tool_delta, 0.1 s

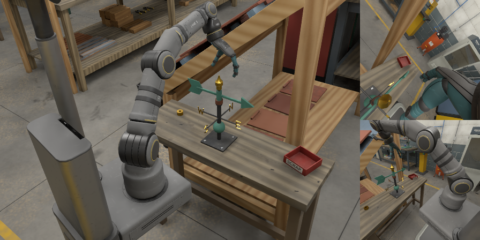R 125 639 1199, -16 99 1, 78 13 -61, 81, tips 13 -10 103, 18 89 104, 3 90 105. Base. Camera 1758, -4 58 81, 100 6 0

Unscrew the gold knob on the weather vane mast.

R508470490487509500500i500500500 B500500500
